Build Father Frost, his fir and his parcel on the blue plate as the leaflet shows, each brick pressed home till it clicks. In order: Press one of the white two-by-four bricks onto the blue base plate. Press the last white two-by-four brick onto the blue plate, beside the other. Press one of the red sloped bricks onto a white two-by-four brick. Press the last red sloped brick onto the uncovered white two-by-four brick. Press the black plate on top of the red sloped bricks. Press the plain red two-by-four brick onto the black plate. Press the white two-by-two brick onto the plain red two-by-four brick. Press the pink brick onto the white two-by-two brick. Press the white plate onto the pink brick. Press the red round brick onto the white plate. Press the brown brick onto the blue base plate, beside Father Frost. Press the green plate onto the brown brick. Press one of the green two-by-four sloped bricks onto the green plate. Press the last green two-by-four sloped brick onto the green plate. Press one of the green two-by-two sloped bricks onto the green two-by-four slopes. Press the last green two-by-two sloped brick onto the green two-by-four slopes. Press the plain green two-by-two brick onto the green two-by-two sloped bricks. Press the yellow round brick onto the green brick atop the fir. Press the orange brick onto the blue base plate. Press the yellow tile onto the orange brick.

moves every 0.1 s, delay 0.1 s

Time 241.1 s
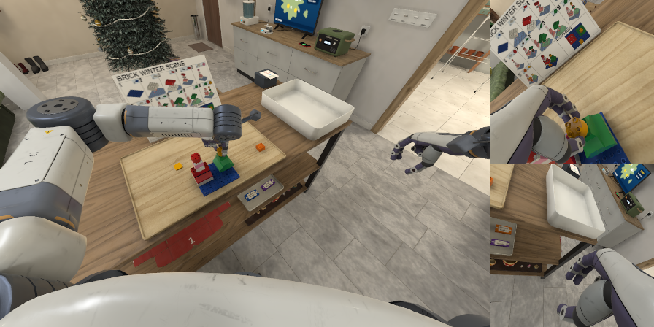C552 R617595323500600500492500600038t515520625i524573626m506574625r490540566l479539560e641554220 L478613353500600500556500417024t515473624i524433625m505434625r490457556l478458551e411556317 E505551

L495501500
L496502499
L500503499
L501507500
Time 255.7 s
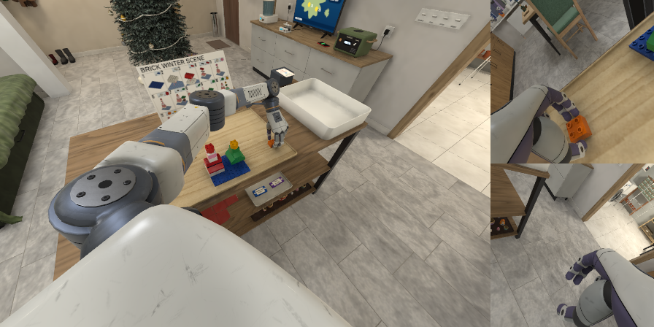C552 R650594241500600500550500587038t515520625i524573626m506574625r490540566l479539560e611554142 L532634386500600500456500590038t515480624i524427626m507427625r490460566l479460559e473570351 E540552

L500501500t500496501i500506500m500505500
L500502500
Lt500496500i500506500m500505500
Lt500494500i500506500m500505500
Lt500499500i500502500m500501500
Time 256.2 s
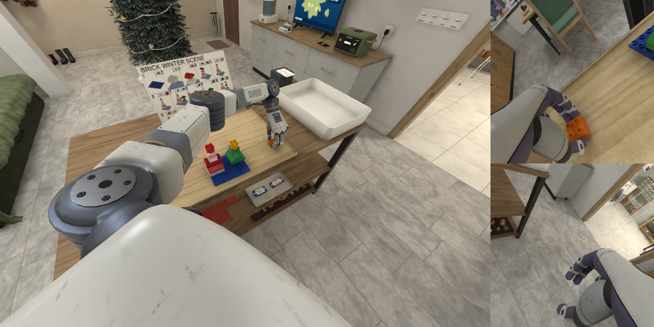C552 R650594241500600500550500587038t515520625i524573626m506574625r490540566l479539560e611554142 L532635386500600500456500590029t515476625i524433626m507432626r490460566l479460559e474570351 E540552

Lt501483495i499508497m499507497r500500499l500500499
L500497501t503467488i498516494m499514493r500500497l500500497
L500492501t505457480i497522492m499520491e498492501
L500483500t505459481r500500497
L499479499t505459481i496522492m499520491r500500497l501499498
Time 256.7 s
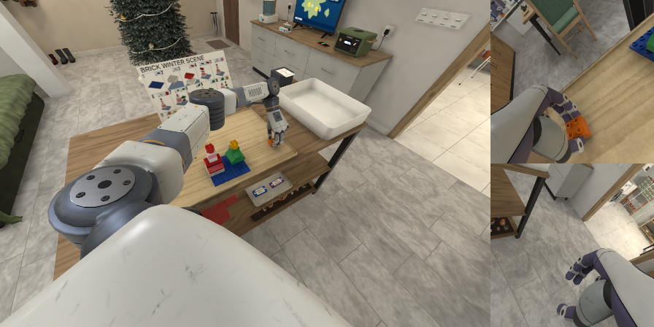C552 R650594241500600500550500587038t515520625i524573626m506574625r490540566l479539560e611554142 L532634386500600500456500590025t515474624i524434625m506433625r490460564l479460557e473569351 E540552

L499483500l501499498
Li496523491r500500497l501499498
Lr500500497l500500498
hold
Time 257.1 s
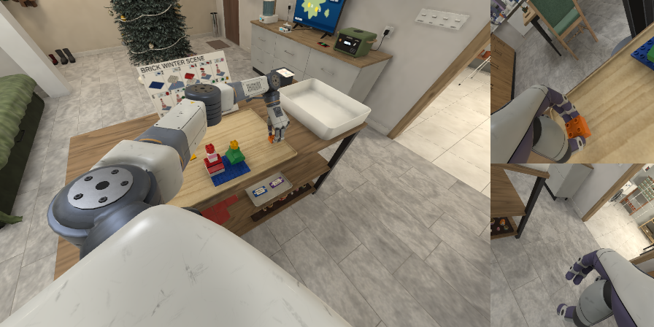C552 R650595241500600500550500587038t515520625i524573626m506574625r490540566l479539560e611554142 L532628386500600500456500590025t516473624i522433625m506433625r490460560l479459554e471566352 E540552

Lr500499497l500500498
B496501500
B484505500
Lt504460481r499499499l500499499 B470511500
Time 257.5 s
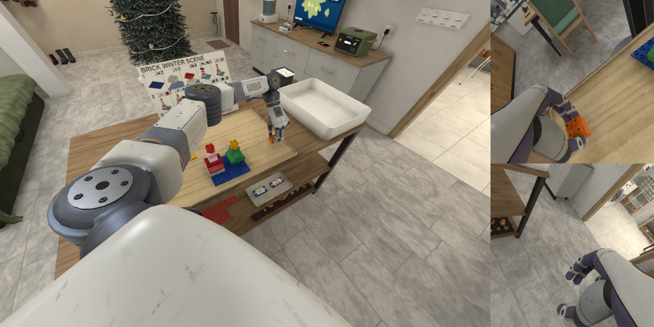C553 R649595241500600500550500587038t515520625i524573626m506574625r490540566l479539560e611554142 L532628386500600500456500590025t516473624i522433625m506433625r490459557l479459552e471566352 E540552

B461515500
B462514500
Lr500498499 B473509500
hold
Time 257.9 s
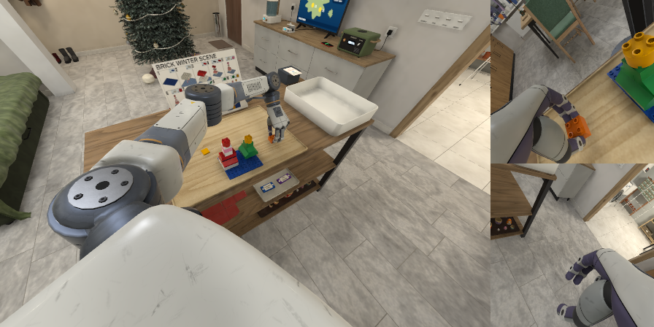C552 R650594241501600500550500587038t515520625i524573626m506574625r490540566l479539560e612554142 L532628387500600500456500590025t515473624i522433625m506433625r490458556l478458551e473566353 E540552

hold
hold
hold
hold
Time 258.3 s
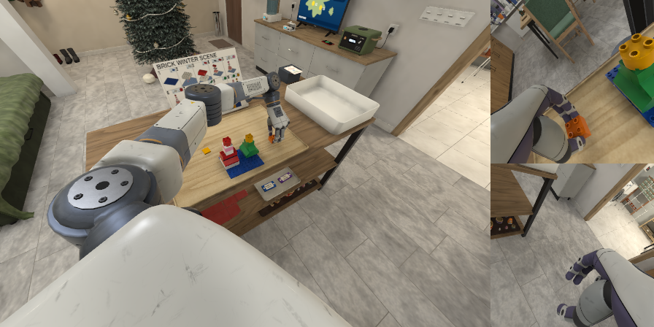C553 R649595241500600500550500587038t515520625i524573626m506574625r490540566l479539560e610554141 L532629386500600500456500590025t515473624i522433625m506433625r490457556l478458551e470566351 E540552

hold
L501500500
hold
hold
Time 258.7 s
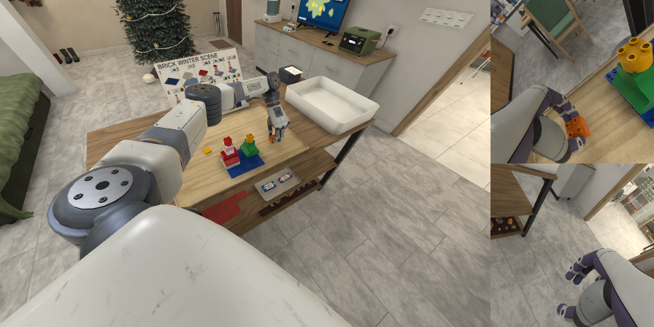C552 R650595241500600500550500587038t515520625i524573626m506574625r490540566l479539560e611554142 L532628386500600500456500590025t515473624i522433625m506433625r490457556l478458551e471566352 E540552

hold
L497496497500504500500
L494493493500509500500
L489486487500517500500
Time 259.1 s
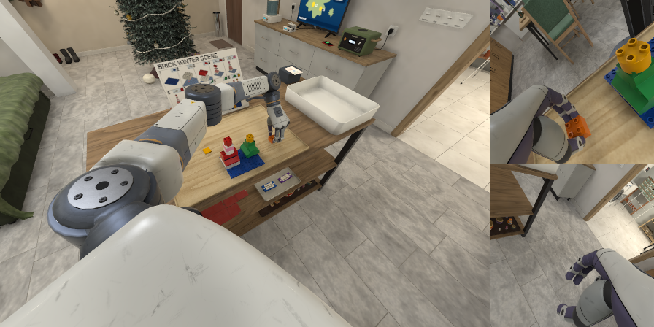C552 R650595241500600500550500587038t515520625i524573626m506574625r490540566l479539560e611554142 L532627386500600500458500591025t515473624i522433625m506433625r490457556l478458551e472566352 E540552

L483480481500524500500
L479475476500529500500t503460482
L477473474500532500500
L478472473500533500500e482482503
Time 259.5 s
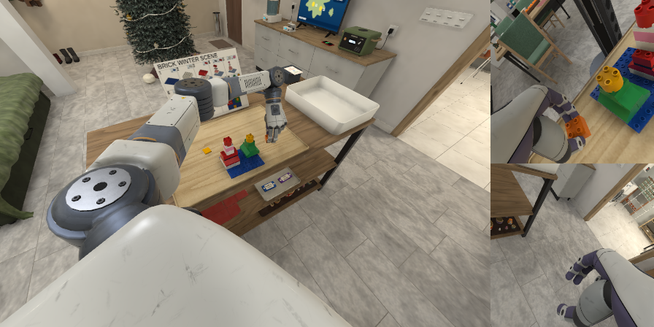C552 R650595241500600500550500587038t515520625i524573626m506574625r490540566l479539560e611554142 L526621380500600500484500599025t515473624i522433625m506433625r490457556l478458551e466563353 E540552

L478472473500534501500e484482502
L478472473499534501500e484475501
Re499500500 L477475473499534501500e485470500
L477486473499533501500e486467499
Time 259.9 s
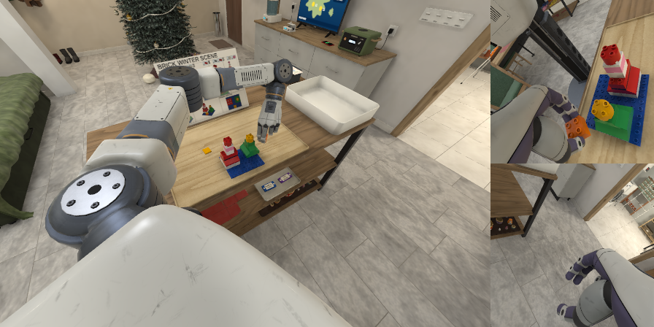C552 R650595241500600500550500587038t515520625i524573626m506574625r490540566l479539560e611554142 L517609368500600501533499594025t514473624i522433625m506433625r490457556l478458551e459556354 E540552

L477500473500533501500e486473498
L478521474499533501500e491488499
L478537475499532500500e490501499
R500500500 L481547478499528500500
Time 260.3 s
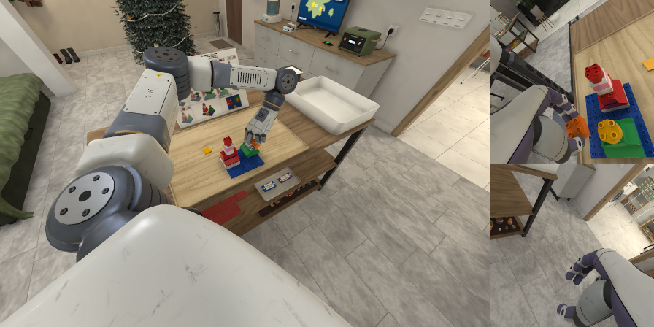C552 R650595241500600500550500587038t515520625i524573626m506574625r490540566l479539560e611555142 L508612358500600501570500571025t514473624i522433625m506433625r490457556l478458551e453546354 E540552

L484548482500523500500
L489539488500516500500
L494528493500509500500
L498515497
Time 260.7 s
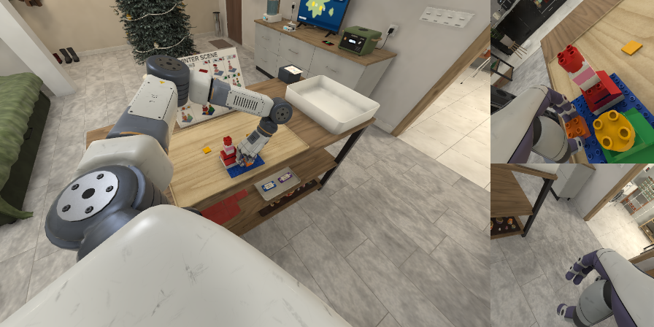C552 R650594241500600500550500587038t515520625i524573626m506574625r490540566l479539560e611554142 L502627352500600500587499549025t514473624i522433625m506433625r490457556l478458551e452551354 E540552

hold
L500501499500500500500
hold
hold
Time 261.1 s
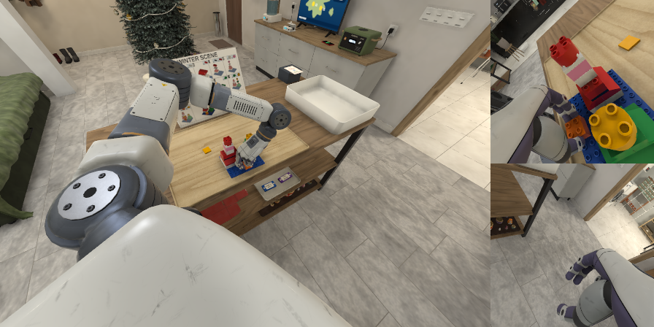C552 R650594241500600500550500587038t515520625i524573626m506574625r490540566l479539560e611554142 L502630351500600500588500547025t514473624i522433625m506433625r490457556l478458551e452553354 E540552

L499505502500499500500
L499509503500498500500
L499509501
L499504497
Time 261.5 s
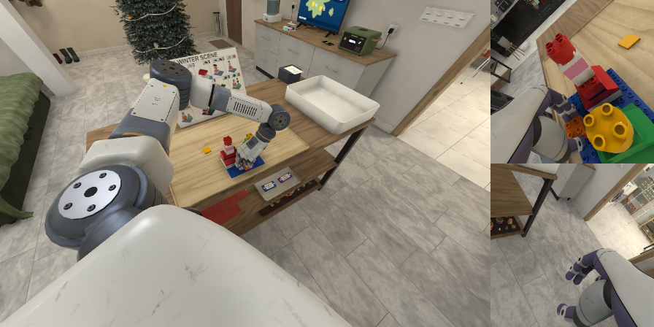C552 R650594241500600500550500587038t515520625i524573626m506574625r490540566l479539560e611554142 L502632352500600500587500549025t514473624i522433625m506433625r490457556l478458551e452553354 E540552

L499502495
hold
L501501500
L501501503
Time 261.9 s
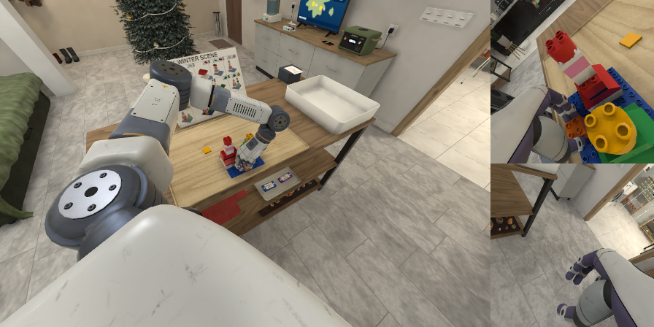C552 R650594240500600500550500587038t515520625i524573626m506574625r490540566l479539560e611554142 L502632351500600501587499549025t514473624i522434625m506433625r490457556l478458551e452554353 E540552

L500501504
L498501503e500497500
L498501499
L499501496
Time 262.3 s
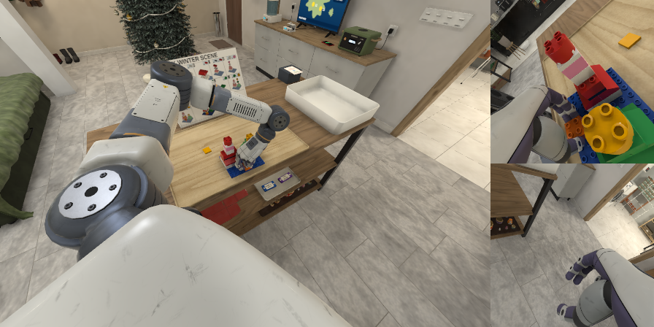C552 R650594241500600500550500587038t515520625i524573626m506574625r490540566l479539560e611555142 L502633352500600500587500549025t514473624i522434625m506433625r490457556l478458551e452554354 E540552

L500502497
L500503499
L500509500
L500515500
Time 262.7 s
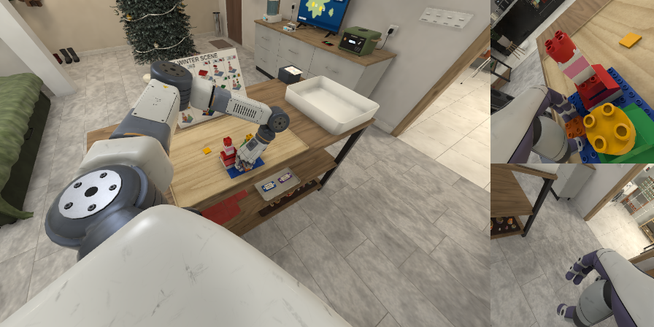C552 R650595241500600500550500587038t515520625i524573626m506574625r490540566l479539560e611554142 L502633351500600501587499549025t514473624i522434625m506433625r490457556l478458551e452554354 E540552

L500519500
L500521500t506459480i499522492
L500521500
hold
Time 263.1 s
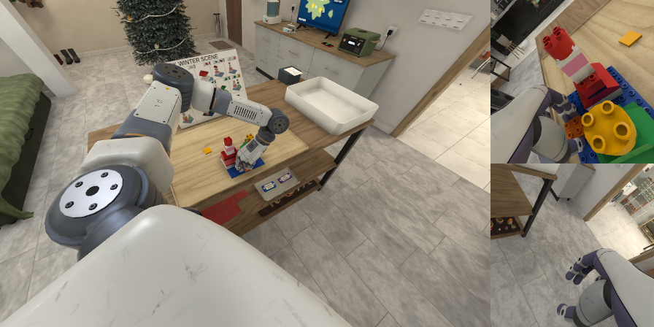C552 R650595241500600500550500587038t515520625i524573626m506574625r490540566l479539560e611555143 L502635352500600501587499549025t515474624i523435624m507434623r490457556l478458551e453555355 E540552

L500516502
L500511502
hold
L500511501
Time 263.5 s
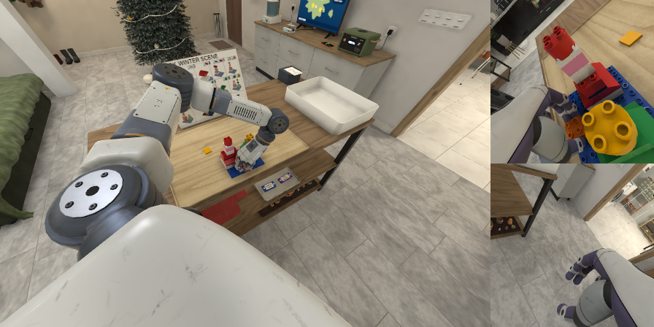C552 R650595241500600500550500587038t515520625i524573626m506574625r490540566l479539560e611555143 L502634352500600501587499549025t515474624i524435624m507434623r490457556l478458551e453555355 E540552

L500511501
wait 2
L500505501t502477493i498511497m499510497
L500501501t501500500i500501500m500501500
L500500501t500502500i500498500m500498500
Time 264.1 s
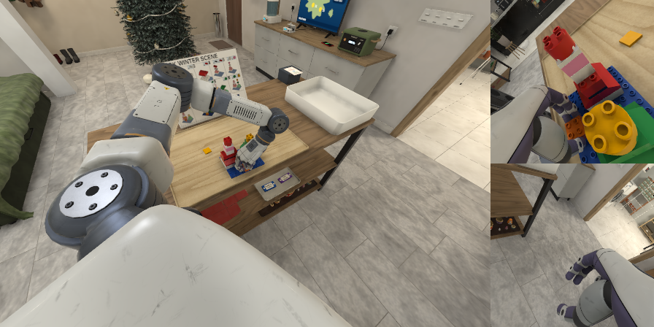C552 R650595241500600500550500587038t515520625i524573626m506574625r490540566l479539560e611555142 L502634351500600501587499549026t515475624i524435625m507434624r490457556l478458551e452555354 E540552

Lt500503500i500496500m500496500
L501500501t500506500i500494500m500493500r500501502l500501501
L500499501t500505500i500493500m500493501r500504504l501503503
L500493500t500502500i500497500m500497501r500501505l500502505
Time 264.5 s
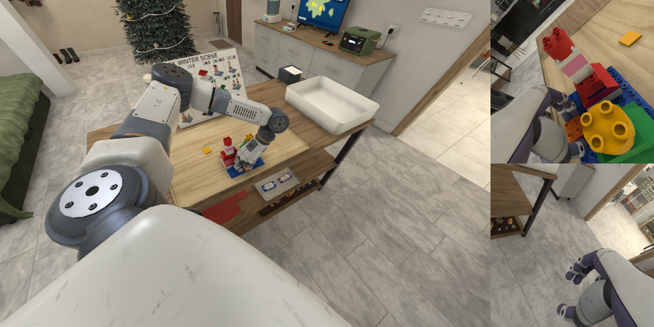C552 R650595241500600500550500587038t515520625i524573626m506574625r490540566l479539560e611555142 L502634351500600500587500549037t515480624i524429625m507428624r490457557l478459552e452555354 E540552

L500485500t500499500r500501503l500501503e499490501
L500471500r500499504l500500502
L500459500l501500502
L500449500r500499503
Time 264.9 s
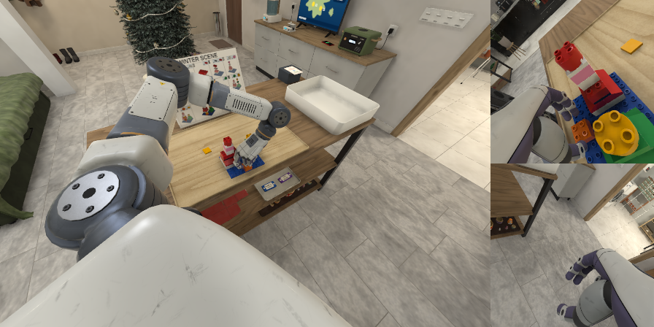C552 R650595241500600500550500587038t515520625i524573626m506574625r490540566l479539560e611554142 L502628351500600500587500549039t515481624i524427625m507426625r490459561l478461555e451552354 E540552

L500445500r500500502l500500502e493471497
L500448500l500500502e495467496
L499455501500498501500r500501501e495472496
L495469502499494501500r500501501l501500502
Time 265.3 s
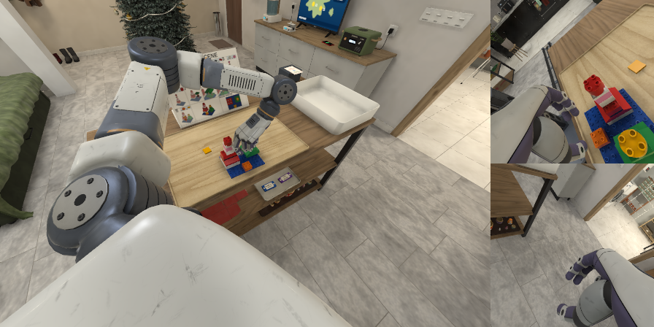C552 R650594241500600500550500587038t515520625i524573626m506574625r490540566l479539560e611554142 L502606351501600501587499549039t515480624i524427625m507427625r490459564l478461558e448541353 E540552

L491482505499490500500r500501501
L486493508499486500500
L483497511500482500500r500500501
L481500511500480500500
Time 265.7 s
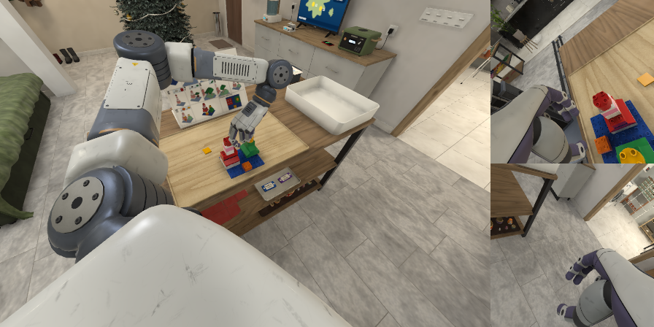C552 R650595241500600500550500587038t515520625i524573626m506574625r490540566l479539560e611554142 L498599353500600500579500561039t515480624i524427625m507427625r490460566l479461560e444538351 E540552

L481500511500479500500
L481501510500481500500
L483501509500483500500e483501495
L487501507500486500500
